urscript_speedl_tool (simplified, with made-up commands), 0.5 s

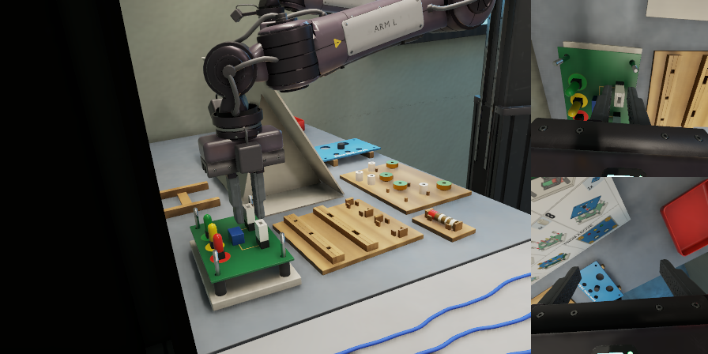R 15 110 1054, 0 100 0, 10 0 99, 110. L -48 255 529, 0 100 0, 94 0 34, 21. Base. Camera 322, -3 36 93, 100 9 0

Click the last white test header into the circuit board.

right: speedl(in_tool([0.000, -0.001, 0.000, 0.00, 0.00, 0.00]), a=5)
right: rq_move(0)
left: speedl(in_tool([-0.001, -0.002, -0.033, 0.00, 0.00, 0.00]), a=5)
left: rq_move(213)
set_base([0.000, 0.000, 0.000])
